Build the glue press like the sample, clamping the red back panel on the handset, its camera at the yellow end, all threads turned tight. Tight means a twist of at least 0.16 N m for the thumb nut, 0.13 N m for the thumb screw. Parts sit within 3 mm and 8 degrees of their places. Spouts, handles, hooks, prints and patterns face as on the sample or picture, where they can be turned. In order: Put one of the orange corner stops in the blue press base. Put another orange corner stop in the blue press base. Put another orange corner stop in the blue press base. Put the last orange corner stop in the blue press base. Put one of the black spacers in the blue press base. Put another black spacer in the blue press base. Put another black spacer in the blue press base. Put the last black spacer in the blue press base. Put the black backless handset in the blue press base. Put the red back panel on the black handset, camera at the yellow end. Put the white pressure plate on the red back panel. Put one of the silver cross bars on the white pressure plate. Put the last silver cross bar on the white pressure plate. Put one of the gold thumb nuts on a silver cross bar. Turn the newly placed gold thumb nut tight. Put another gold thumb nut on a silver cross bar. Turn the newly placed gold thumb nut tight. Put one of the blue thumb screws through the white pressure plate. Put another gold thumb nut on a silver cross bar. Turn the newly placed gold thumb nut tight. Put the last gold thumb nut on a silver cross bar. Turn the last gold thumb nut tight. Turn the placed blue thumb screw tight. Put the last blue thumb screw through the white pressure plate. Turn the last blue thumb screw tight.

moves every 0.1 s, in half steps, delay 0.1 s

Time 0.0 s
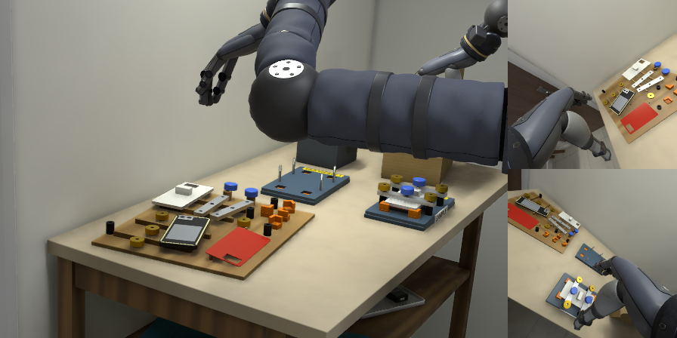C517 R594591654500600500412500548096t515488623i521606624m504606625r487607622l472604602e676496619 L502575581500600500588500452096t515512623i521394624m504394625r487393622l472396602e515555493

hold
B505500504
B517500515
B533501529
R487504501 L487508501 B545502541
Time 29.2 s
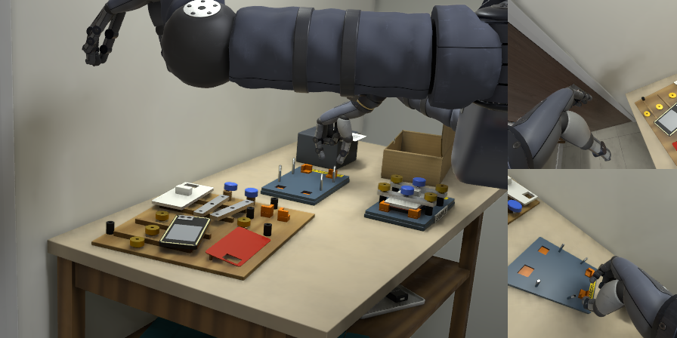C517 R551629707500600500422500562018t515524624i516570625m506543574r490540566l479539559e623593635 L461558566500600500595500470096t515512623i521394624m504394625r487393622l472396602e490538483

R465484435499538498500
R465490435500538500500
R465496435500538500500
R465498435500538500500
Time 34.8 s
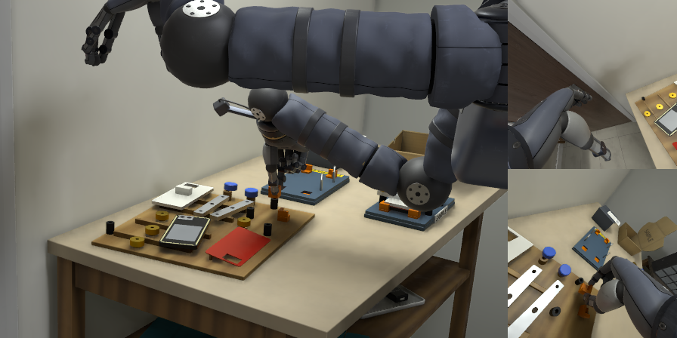C517 R524630655506600502540496592007t515531624i516561625m507544564r490541557l479541552e582610604 L460559566500600500595500470096t515512623i521394624m504394625r487393622l472396602e490538483

R553500592506508487500e501494516
R549512585504506488500r500501499l500501499e499494513
R539520567505504490500e504496517
R526526543505504492500
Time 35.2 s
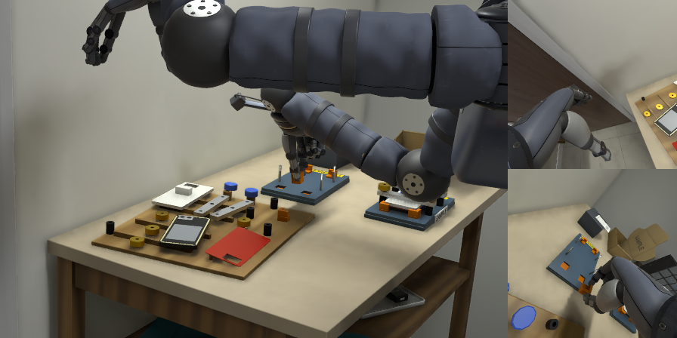C517 R535631674516599504544489589007t515531624i516561625m507545562r490542556l478542551e582608608 L461558566500600500595500470096t515512623i521394624m504394625r487393622l472396602e490538483

R515526523
R508520512501502497500
R503512505
R501504502502500499500
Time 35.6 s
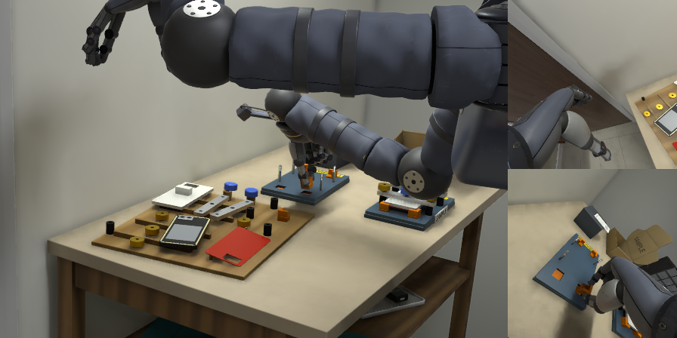C517 R538636679519598505545487588007t515531624i516561625m507545562r490542556l478542551e583608609 L461558566500600500595500470096t515512623i521394624m504394625r487393622l472396602e490538483

hold
hold
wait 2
R500500500
R499504503501502502500
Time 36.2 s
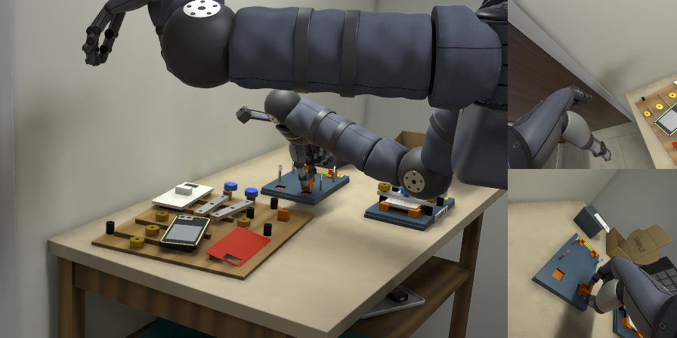C517 R538636679519598506545486588007t515531624i516561625m507545562r490542556l478542551e583608609 L461558566500600500595500470096t515512623i521394624m504394625r487393622l472396602e490538483

R499506503501504502500
R500508500
R499506498
R497504499
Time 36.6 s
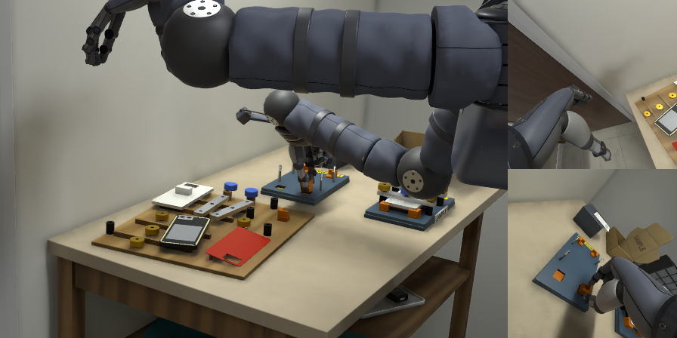C517 R538637680519598506546486587007t515531624i516561625m507545562r490542556l478542551e583608609 L461558566500600500595500470096t515512623i521394624m504394625r487393622l472396602e490538483

R497502499498500504500
R502502499497500509500
R506504501496500512500
R508506502495500518500
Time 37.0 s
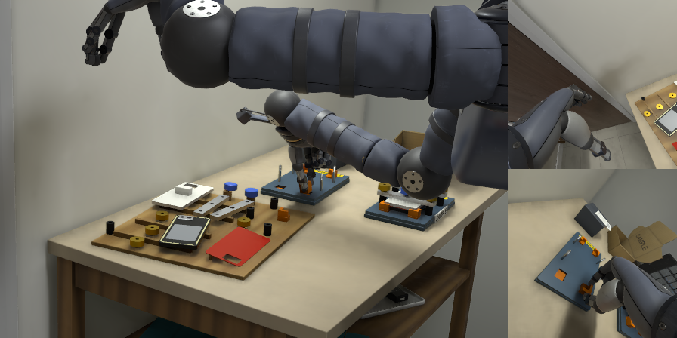C517 R538638680514599504547489588007t515531624i516561625m507545562r490542556l478542551e584609608 L461558566500600500595500470096t515512623i521394624m504394625r487393622l472396602e490538483

R507508503494500520500
R506508501495500518500
R503506501496500512500
hold
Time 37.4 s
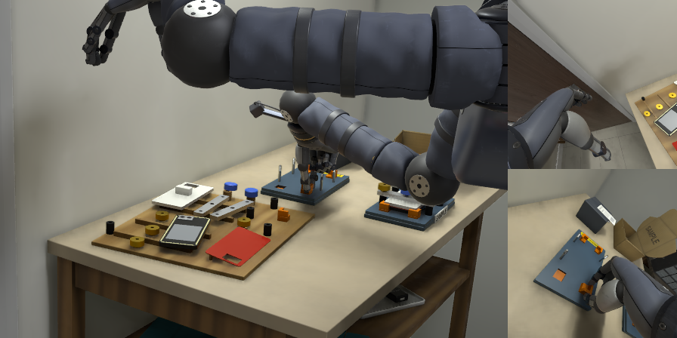C517 R539639680501600500548499588007t514531624i516561625m507545562r490542556l478542551e587610607 L461558566500600500595500470096t515512623i521394624m504394625r487393622l472396602e490538483

hold
hold
R498496501
R498490501
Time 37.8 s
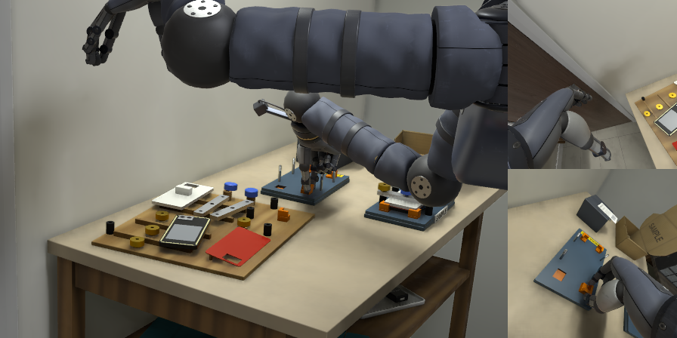C517 R539639680500600500548500588007t514531624i516561625m507545562r490542556l478542551e587610607 L461558566500600500595500470096t515512623i521394624m504394625r487393622l472396602e490538483

R500486500
R500486500
R500488500
R500490500
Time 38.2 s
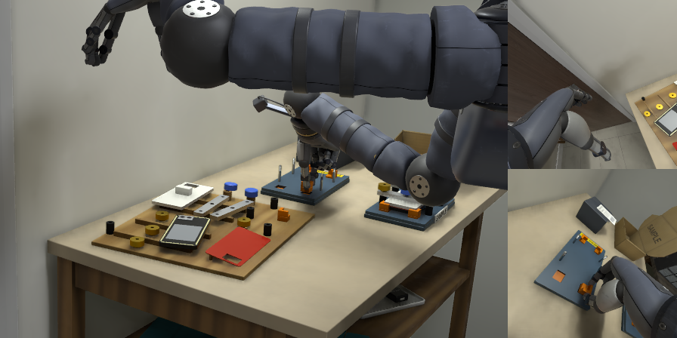C517 R539637680500600500548500588007t515531624i516561625m507545562r490542556l478542551e586610607 L460559566500600500595500470096t515512623i521394624m504394625r487393622l472396602e490538483

hold
hold
Rt502511497r500501500
hold
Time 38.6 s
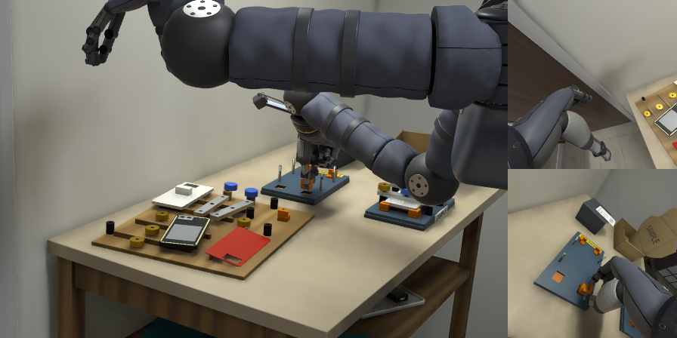C517 R539636680500600500548500588007t515531624i516561625m507545562r490542556l478542551e586610607 L461558566500600500595500470096t515512623i521394624m504394625r487393622l472396602e490538483

hold
R497500499502500489500
R494500499505502478500
R494500499506502477500
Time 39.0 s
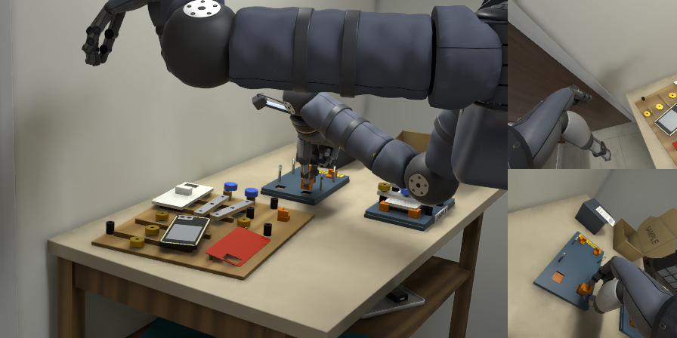C517 R539636680506600501548496588007t516531624i516561625m507545562r490543556l478542551e584609608 L461558566500600500595500470096t515512623i521394624m504394625r487393622l472396602e490538483

R494500499506502480500
R496500498503500483500
R499500498502500489500
R500500500
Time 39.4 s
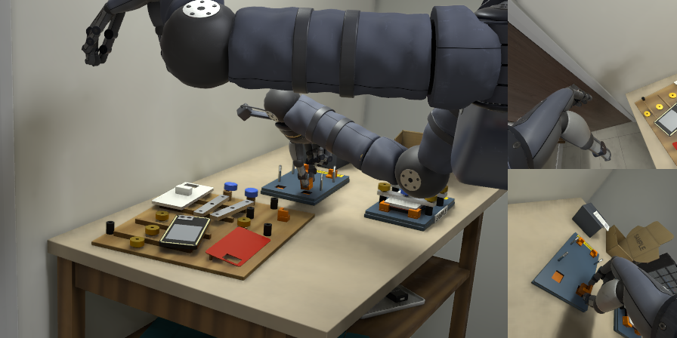C517 R538636680520598504547487587007t516531624i516561625m507545562r490543556l478542551e582608610 L461559566500600500595500470096t515512623i521394624m504394625r487393622l472396602e490538483

hold
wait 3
R500500500
R499504498499496498500
R499508498
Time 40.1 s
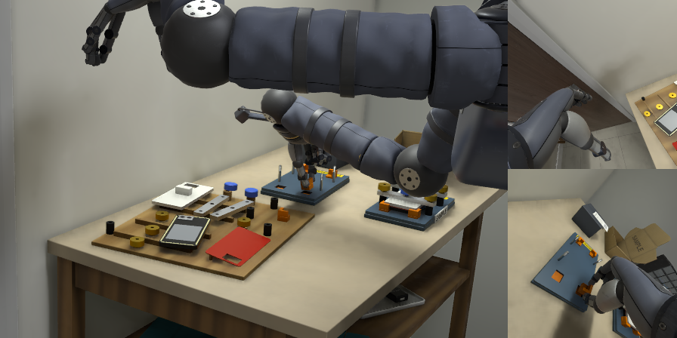C517 R538636680521598505547486587007t516531624i516561625m507545562r490543556l478542551e582608610 L461558566500600500595500470096t515512623i521394624m504394625r487393622l472396602e490538483

R500508500
R500506500500498500500
R497504499
R497502499499500503500
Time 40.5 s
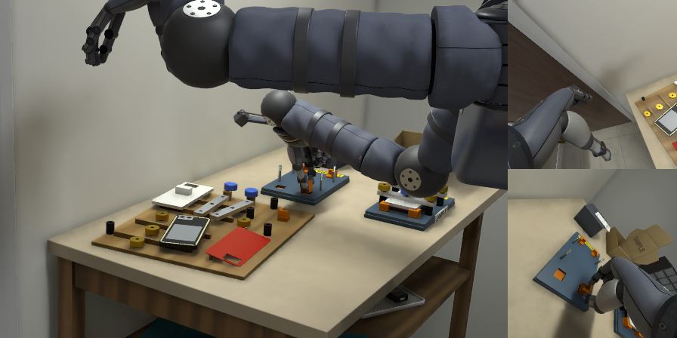C517 R538638680522598505545486588007t516531624i516561625m507545562r490543556l478542551e582608610 L461558566500600500595500470096t515512623i521394624m504394625r487393622l472396602e490538483

R500502500498500508500
R506504501495500515500
R508506502493500519500
R508508502493500519500
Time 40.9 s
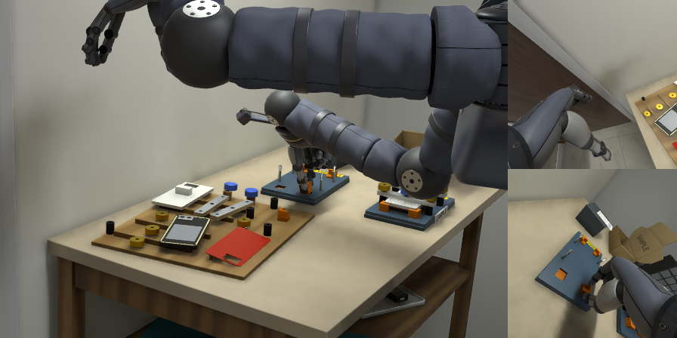C517 R538638680514599502546492588007t516531624i516561625m507545562r490543556l478542551e584609608 L461558566500600500595500470096t515512623i521394624m504394625r487393622l472396602e490538483

R506506501495500518500
R506504501496500512500
R503502501499500506500
hold
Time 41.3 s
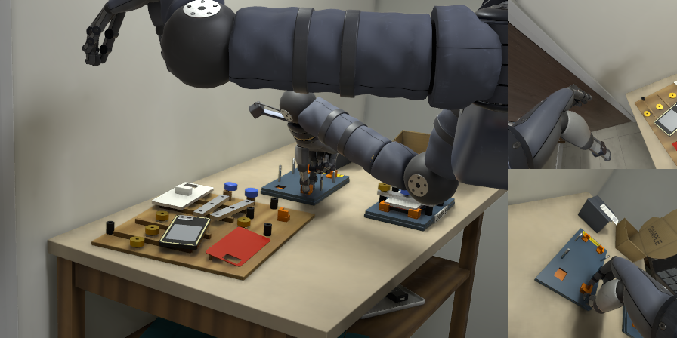C517 R539640680503600499546500589007t516531624i516561625m507545562r490543556l478542551e586610607 L461558566500600500595500470096t515512623i521394624m504394625r487393622l472396602e490538483

hold
hold
Rt501506499i501495499
Rt500499500i500499500
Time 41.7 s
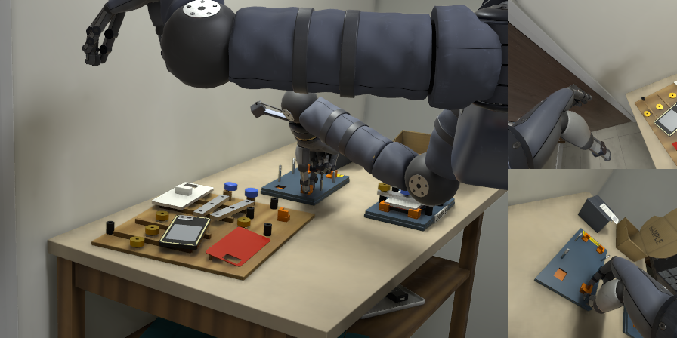C517 R539640680503600499547500589007t516531624i516561625m507545562r490543556l478542551e586610607 L461558566500600500595500470096t515512623i521394624m504394625r487393622l472396602e490538483

Rt500498500i500501500
Rt500497500i500502500
Rt500497500i500504500
Rt500495500i500507500m500500502r500499502l500499501
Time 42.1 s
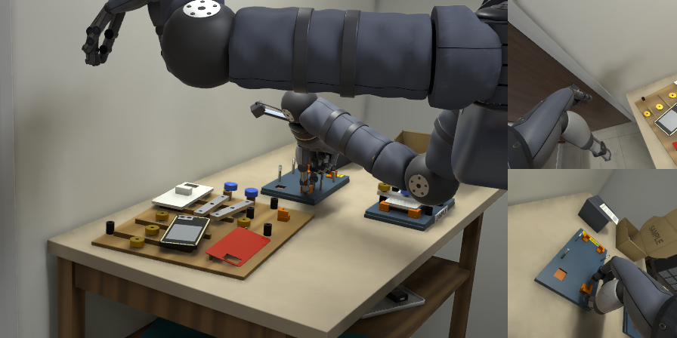C517 R539640680503600499547500589012t515528624i516564626m507545562r490543556l478542551e586610607 L461558566500600500595500470096t515512623i521394624m504394625r487393622l472396602e490538483

Ri499506500m500499507r500500504l501497503
Rt500498500m500498508r500499504l501498505
Rm500499507r500498506
Rm500499504r500498505l500500502
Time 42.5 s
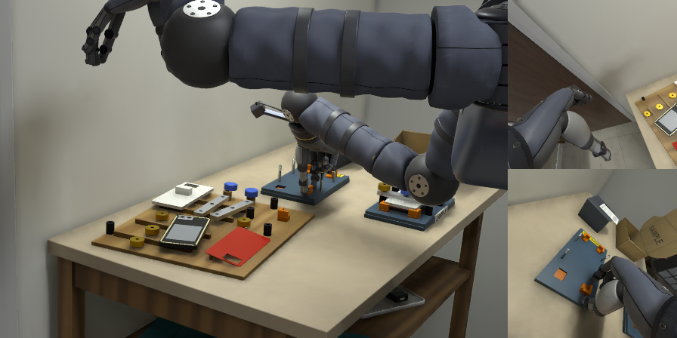C517 R539640680503600499547500589017t515524624i515570626m507543570r490542561l479539555e586610607 L461558566500600500595500470096t515512623i521394624m504394625r487393622l472396602e490538483

R501490497500496500500m500500504r500499504l500500503
R498472494500488500500m499501504
R495464489500478500500m500501502r500500502l500500503e522502507
R494468483500470500500m500501501
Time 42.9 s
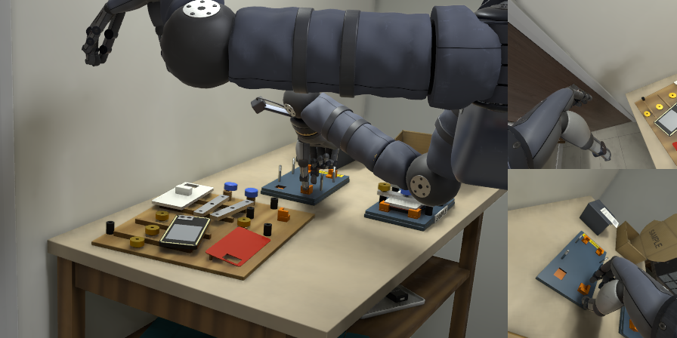C517 R538635679503600499538500592018t515524624i515570626m506543574r490540565l479539558e588610608 L460559566500600500595500470096t515512623i521394624m504394625r487393622l472396602e490538483

R494476476498464501500
R491484472499462503500
R489488472501464502500
R489490469500464500500
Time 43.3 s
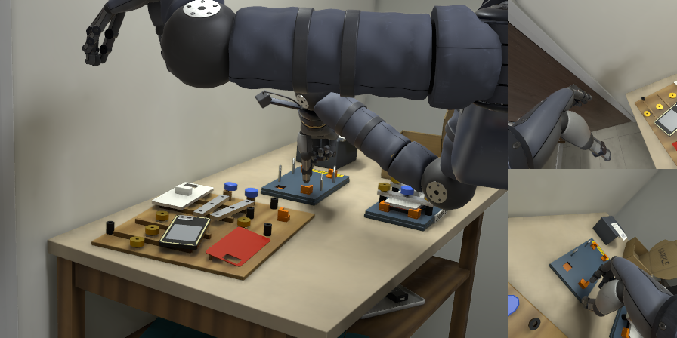C517 R537631673502600500512500599018t515524624i515570626m506544575r490540566l478539559e595612607 L461558566500600500595500470096t515512623i521394624m504394625r487393622l472396602e490538483

R489492469500464500500
R488494467498464501500
R488496467498464501500
R489498469499464503500
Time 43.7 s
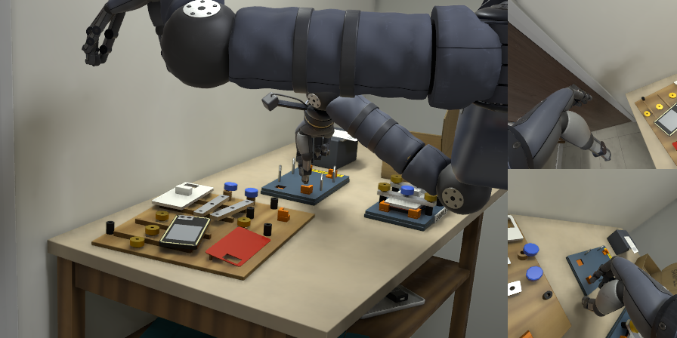C517 R534630666502600500485500599018t515524624i515570626m506544575r490540566l478539559e602613606 L461558566500600500595500470096t515512623i521394624m504394625r487393622l472396602e490538483

R489498469501464502500
R488498467500464500500
R488500467498464501500e533496510
R489500469498464501500
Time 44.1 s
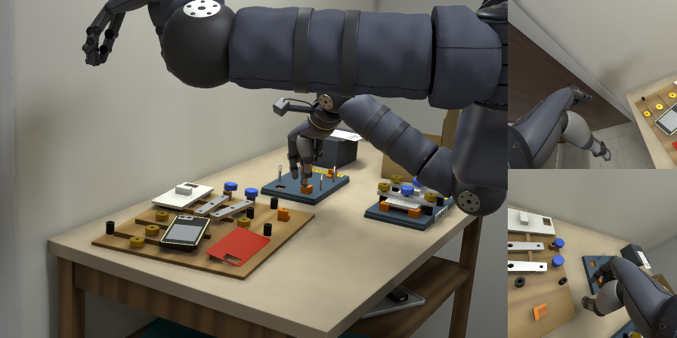C517 R531629659501600501458500591018t515524624i515570626m506544575r490540566l478539559e609613606 L461558566500600500595500470096t515512623i521394624m504394625r487393622l472396602e490538483

R489500469498464501500
R489500469498464501500
R488500467499464503500
R488502467500464500500
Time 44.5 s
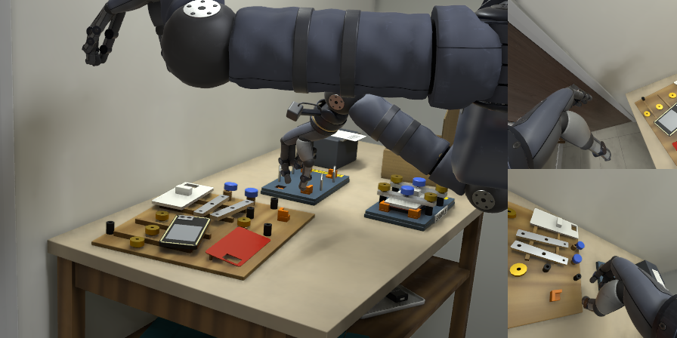C517 R529629652500600501435500576018t515524624i515570626m506544575r490540566l478539559e614612608 L461558566500600500595500470096t515512623i521394624m504394625r487393622l472396602e490538483

R488502467500462500500
R489502469498462501500
R489502469498464501500
R488504470498464501500
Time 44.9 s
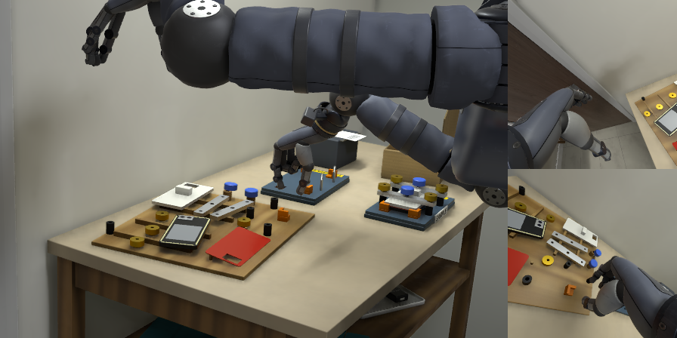C517 R526630645500600501416500555018t515524624i515570626m506544575r490540566l478539559e618610611 L461558566500600500595500470096t515512623i521394624m504394625r487393622l472396602e490538483

R489506472498468501500
R492510477498476501500
R494510483500482500500
R496506486500488500500
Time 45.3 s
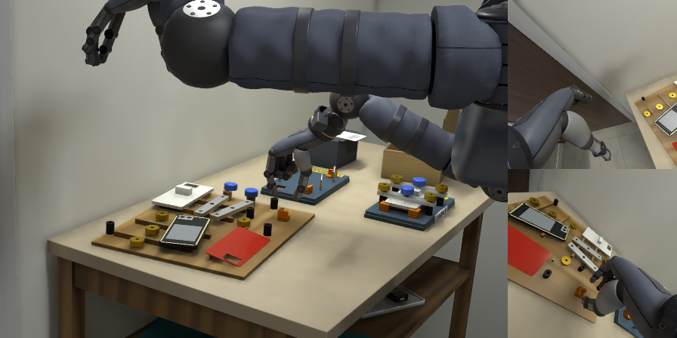C517 R524632640500600500407500537018t515524624i515570626m506544575r490540566l478539559e620608614 L461558566500600500595500470096t515512623i521394624m504394625r487393622l472396602e490538483

R497502492500492500500
hold
hold
R500500500
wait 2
R500508500
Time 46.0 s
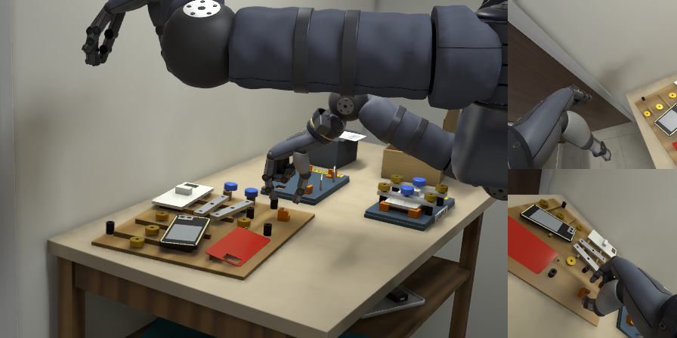C517 R524632639500600500406500534018t515524624i515570626m506544575r490540566l478539559e621608614 L461558566500600500595500470096t515512623i521394624m504394625r487393622l472396602e490538483

R501516502
R501522502
R498522501
R500522500
